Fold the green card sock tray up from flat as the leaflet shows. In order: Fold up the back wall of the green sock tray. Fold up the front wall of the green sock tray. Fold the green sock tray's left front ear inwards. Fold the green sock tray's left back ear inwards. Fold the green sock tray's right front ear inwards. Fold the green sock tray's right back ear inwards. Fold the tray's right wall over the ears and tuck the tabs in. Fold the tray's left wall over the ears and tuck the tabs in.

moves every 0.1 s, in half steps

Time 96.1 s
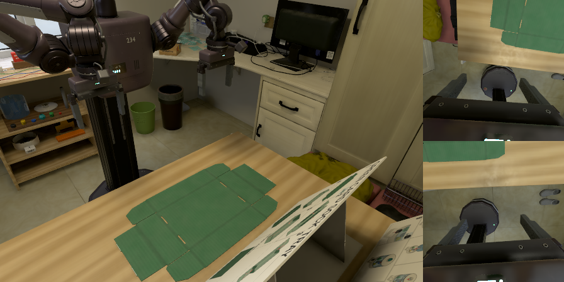C534 R422596414500600500428500430110e347517417 L502587453500600500428500430110e494511529

R499498502 L500498503
B503498499
L498500503 B512494497
R500500500 B523488494
B533483491
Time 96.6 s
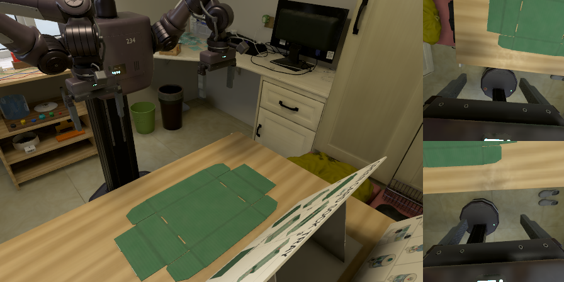C534 R423595407500600499427500431110e348517412 L504587446500600500427500431110e495511523

B540479489
B543478488
B541478489
B537480490
B530484492
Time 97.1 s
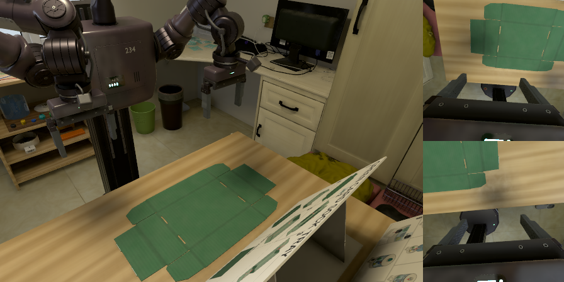C534 R425596380500600500425500434110e350517390 L507587415500600500425500434110e502511495

B520490494
B508496497
hold
hold
R499498504
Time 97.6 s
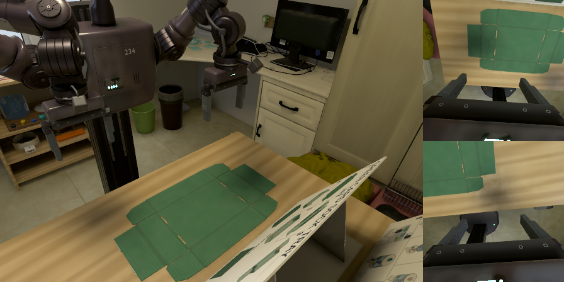C534 R425595378500600500424500435110e350517385 L507587412500600500424500435110e504511489

hold
hold
L501500498
hold
hold
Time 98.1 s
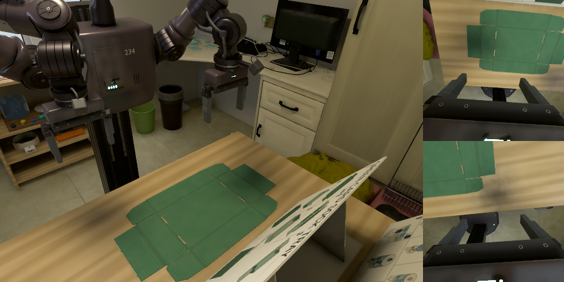C534 R425596377500600500424500435110e350517385 L508587411500600500424500435110e503511488

hold
R537514500500496500500 L502512494500518500500
R576530498500490500494 L506528485500536500500
R600540495499488502500 L511540478500546503500
R610544495499488502491e620510478 L511540478500552503500
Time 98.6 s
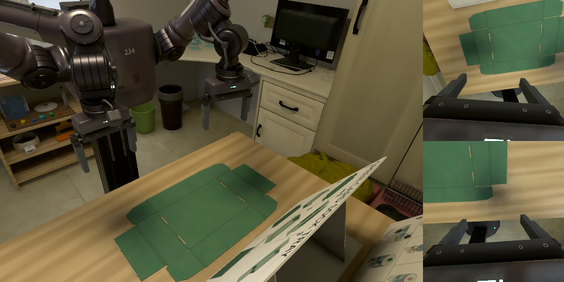C534 R439601376499600500428499431110e365515382 L509593408499600501411500454110e504513484

R613544497498486499500e623520483 L508540479499554502500
R613544497498486499496e621526493 L505540479497554500500e503520468
R613544497498486499500e621540496 L505538479497554500500e507526466
R611548496498486499497 L506540477499556502497e508532461
R607558495498486499500 L508542476500556500500e504532461
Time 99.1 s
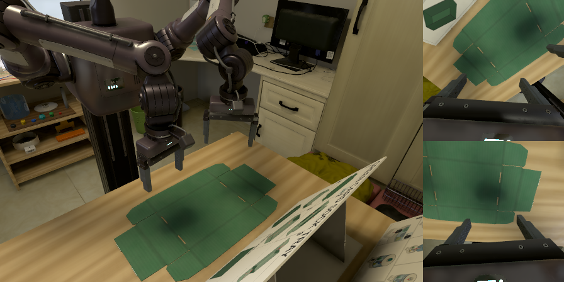C534 R473616375498600499438498421095e398523380 L511606400498600501401498511109e505518476

R597566496498486499500 L508542476500554500496e504534461
R576582498498490499500e587576509 L505540476499554502500e505538462
R548598498498494499500e565592495 L505542476499554502500e505540462
R521602498e540582489 L505548476500554500500e504544461
R504590498e521572485 L505554476500554500500e501544461
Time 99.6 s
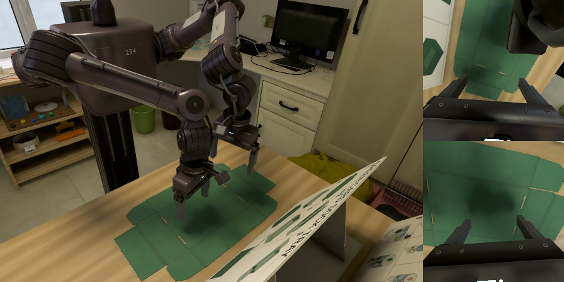C534 R488641374498600499444498417095e419542382 L514619393498600502419497559106e506528467

R496560499e511554488 L504568481499546502500e504552464
R494532501 L502582487499536502500e510564465
R498516503 L502582494500520500500e515566476
R499512502 L500572500498506499500
R499512502 L499542502
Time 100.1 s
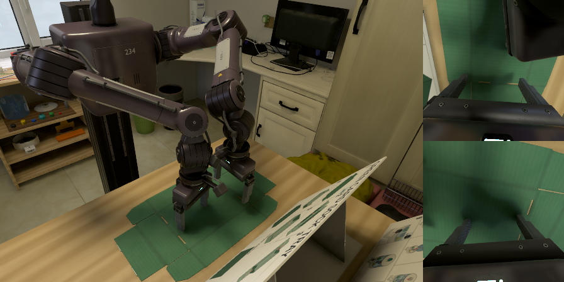C534 R488648374499600499444499417095e419549380 L514639390497600503435496576106e509542460

R497516500
R497516500
hold
hold
R488514513
R477512525 L499502502
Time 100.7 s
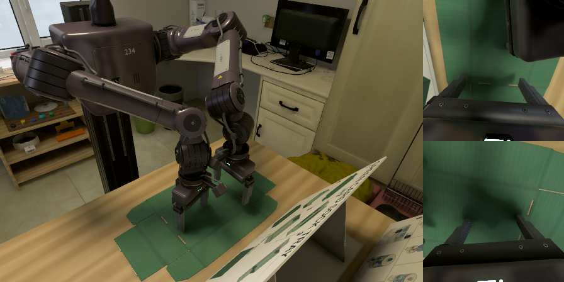C534 R488648374500600499444500417094e418550379 L514640390498600502434497575106e509543460

R465512539 L499506502
R458512544 L498510503
R457512543 L498514503
R457512543e492500494 L499516502
R463512538e497498498 L502514501e500524490
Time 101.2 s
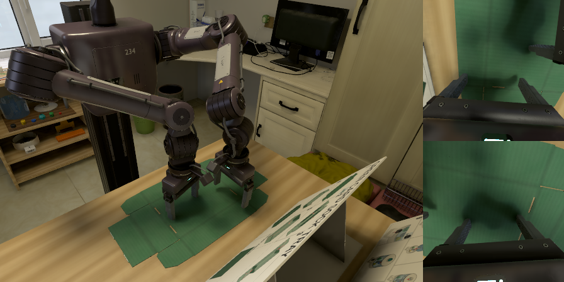C534 R480648384501600499443500418095e412548375 L514643390497600502434497575106e510545460

R467514533 L502516501e501526491
R479516519 L500516503e500524490
R488520506 L500514500e497516490
hold
R492522501 L499502502
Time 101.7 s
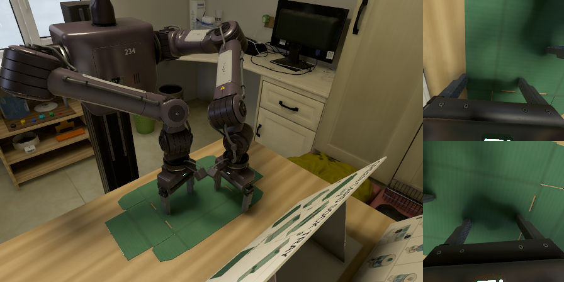C534 R477648387501600499443500418095e410547374 L515647390498600502434497575106e511549459

hold
hold
R494508501 L505500494500502500500
R499496502 L508498489
R504494498498500503500 L508498486500502500500
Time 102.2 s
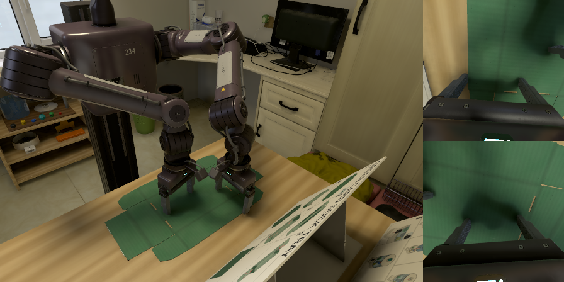C534 R477648387499600500443499418095e411547375 L516647389497600502435497576106e510550458

R506498495 L505496489500504500500
R504504495499502502500 L502496497
R500508500
R497516500
R497520500
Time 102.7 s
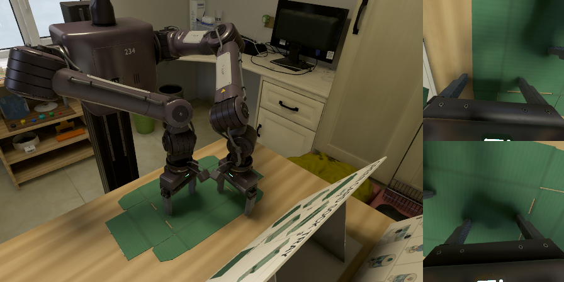C534 R478648386499600500442499418094e412548375 L517647387497600502436497577106e508550456

R497522500
hold
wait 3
L502500501
hold
hold
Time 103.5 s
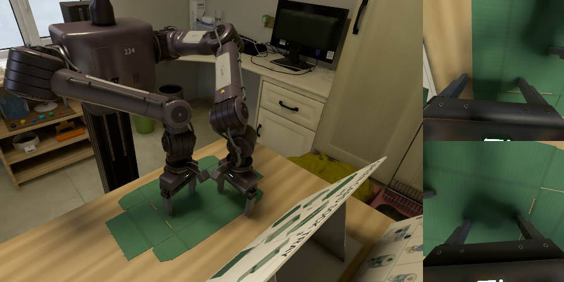C534 R478648386500600500442500418094e412548375 L517647387498600502436497577106e508550456

L498508506
R498520499 L495516511
L491512516
L487504518
R500520497 L489496515
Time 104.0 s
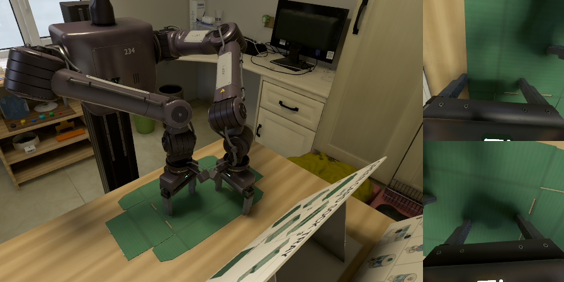C534 R478648386499600500443500418094e412548375 L516648389499600501436498577108e510550458

L492486511
R501520496 L491472513
L491466513
L505486494
R500520497496502502500 L520514475
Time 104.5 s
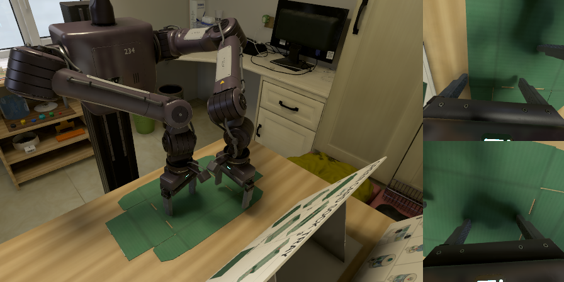C534 R479648386499600500443500418094e412548375 L516644389498600502436497577106e510547459

L516532482
L501532498
L492518511
L489502515
L489488515
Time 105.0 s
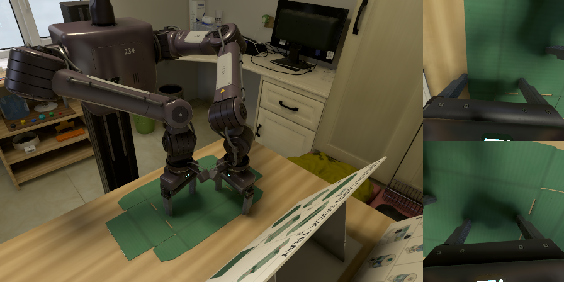C534 R479648386499600500443500418094e412548375 L515648389498600502436498577107e510551458

L492474511
L488464516
L484458523
L475460531e506468522
L468466541
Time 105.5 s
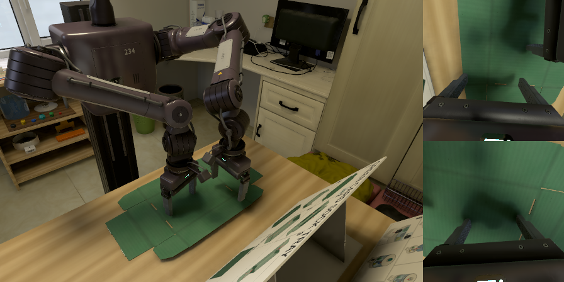C534 R479648386499600500443500418094e412548375 L511638394498600502436497577106e513544463

R498520499 L467472543
L465484546
R497520500 L463502545
L465514542
L473520535
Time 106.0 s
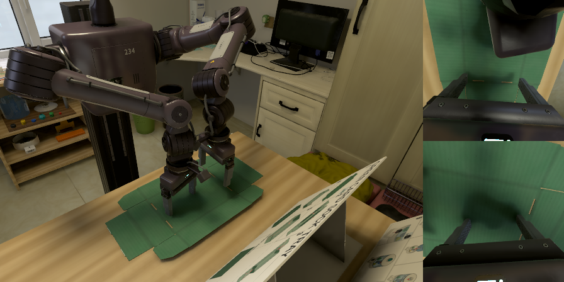C534 R479648386500600500443500418094e412548375 L502637406498600502436497577106e518541472

L481520523
L489512512
L498504503
hold
hold
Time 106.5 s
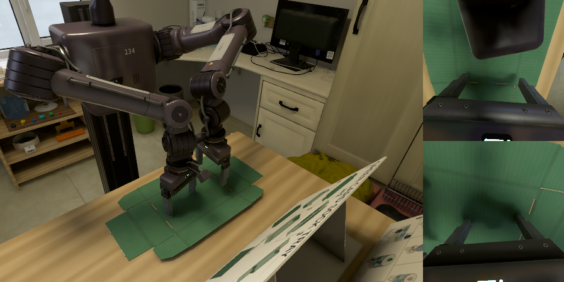C534 R479648386500600500443500418094e412548375 L500639408498600502436497577106e519542474

L517502480
L536504460e482502470
L549504446e475504460
L552504439500498500500
L552508439
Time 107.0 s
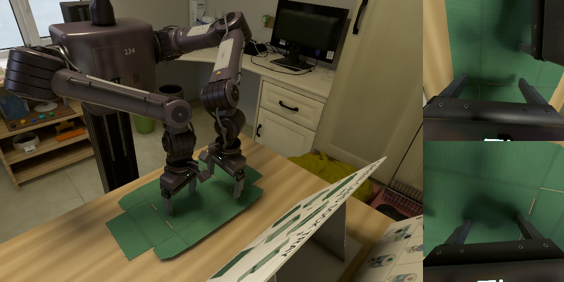C534 R479648386500600500443500418094e412548375 L511640395497600503436496576106e514544465

L550516445
L535530461
L516542482
L506530495
L503510500
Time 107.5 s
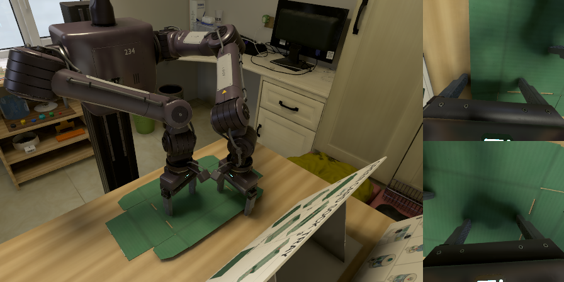C534 R479648386500600500443500418094e412548375 L517648388497600503436496576106e509551457

hold
hold
hold
L498504503
L493506507
L489504512
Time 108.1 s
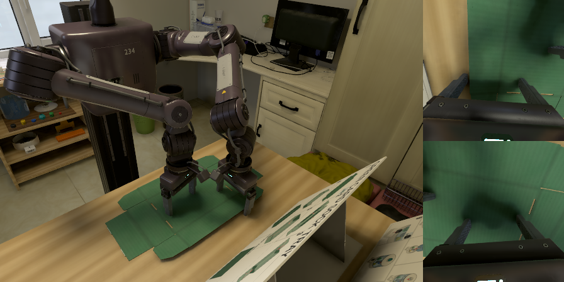C534 R479648386500600500443500418094e412548375 L516648389497600502435497576106e510551457

R497520498 L487500515
L491488513
R500520497 L491476513502500501500
L487468518
L484462523
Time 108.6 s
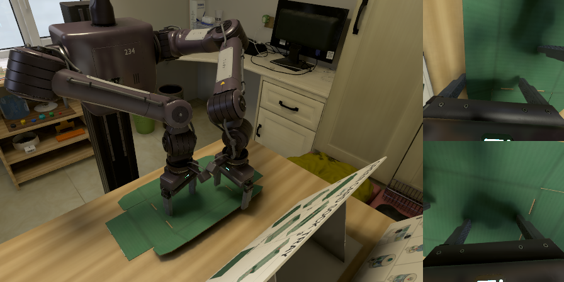C534 R479648386499600500443500418094e412548375 L514644391498600501435498576107e512548461

L477462528e504470518
R497520498 L473464535
L465474542
L462486546
R497520500 L461500548
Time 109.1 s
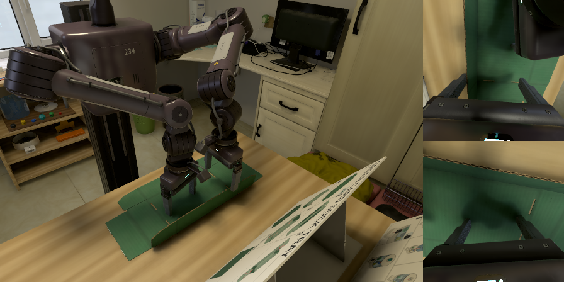C534 R479648386499600500443500418094e412548375 L506635401498600502435497576106e516541470

L464514543
L473522535
L480522525
L489514515
hold
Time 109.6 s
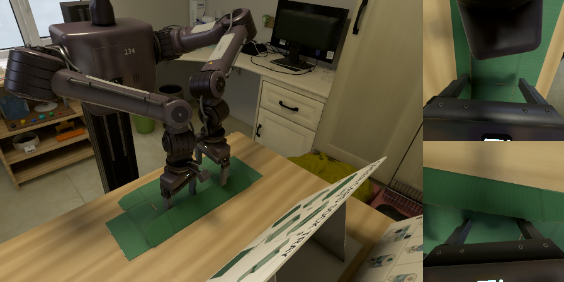C534 R479648386500600500443500418094e412548375 L499639409498600502435497576106e520542474

hold
L489488515e498488506
L477478528500500500500
L465490542497500498500
L459510547495500496500
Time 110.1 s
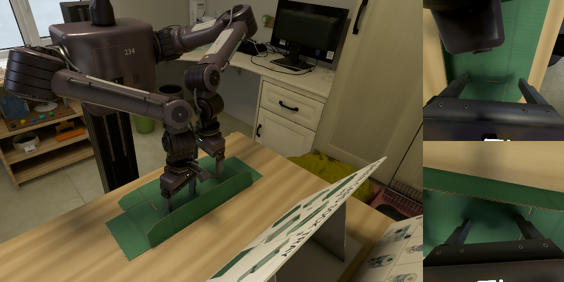C534 R479648386500600500443500418094e412548375 L495637414499600501435499576106e521540478

L459524547495500496500
L464532543495500496500
L477542528497500498500e506514499
L489546512498500499500
L500536500
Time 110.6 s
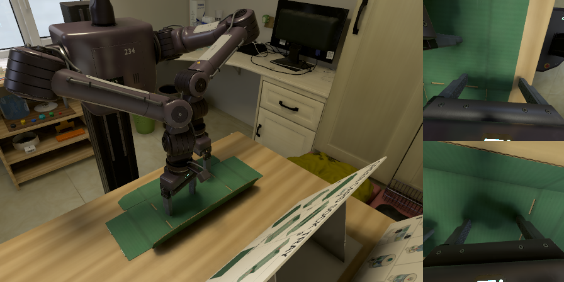C534 R479648386500600500443500418094e412548375 L487646423502600497435504576106e523544480

R494522501 L507520493
L512508487
R493522503 L516502482
R492522504 L513496485
R491524506 L510486490
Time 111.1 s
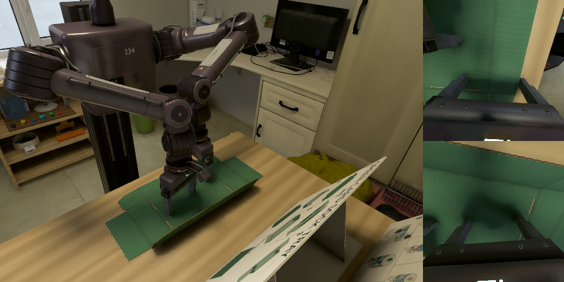C534 R479648386500600499443499418094e412548375 L489649421501600499436502576107e523546478

R490524507 L508468489
L508460489
R492522504 L496480502
R493522503 L483506517
R494522501 L484524518
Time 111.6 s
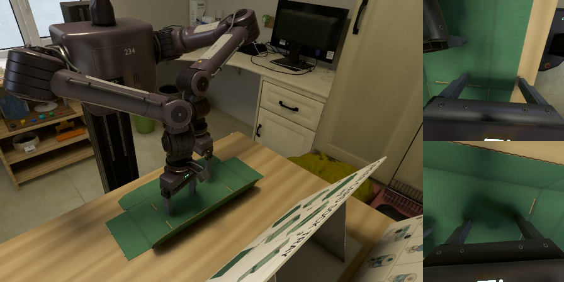C534 R479648386500600499442500418094e412548375 L488644422502600497435503576106e523544480

R496520499 L496524505
L501516498
hold
L500500500
hold
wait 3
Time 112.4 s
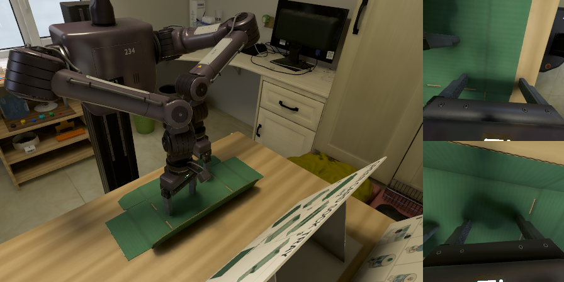C534 R479648386500600500442500418094e412549375 L487648423502600497435504576106e524546480

L498498499
hold
hold
hold
L505506496
R494522501 L511508491500502500500e494498491
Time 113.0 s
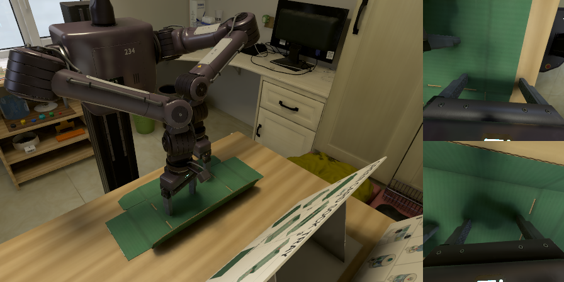C534 R479648386500600500442500418094e412549375 L487648423502600497435504576106e524546479

R493522503 L512506487
R492522504 L513500485
R491522506 L512488487
R490524507 L511474488
L512462484
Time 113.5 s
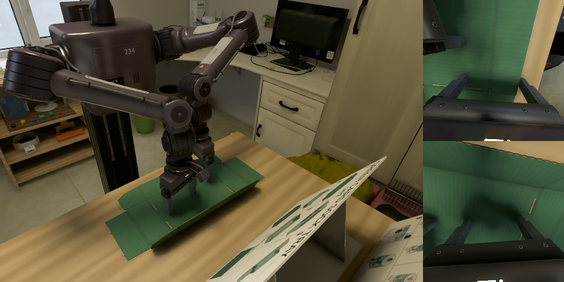C534 R479648386500600499442500419094e412549375 L490647421501600498436502577108e523544479

L516456477
R491524506 L525456469
R492522504 L531460461
L539474452
R493522503 L543488447
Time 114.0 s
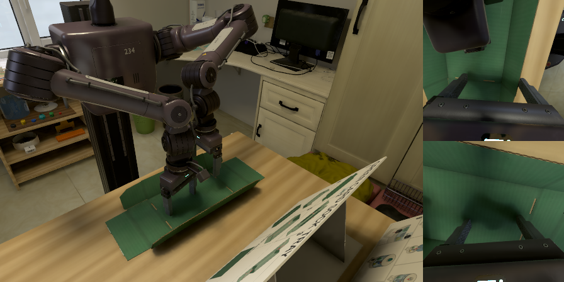C534 R479648386500600499442500419094e412549375 L496635413501600498436502577106e521540478

R494522501 L542502452e485500472
L537514455
L529520467
L519522477
L511514488
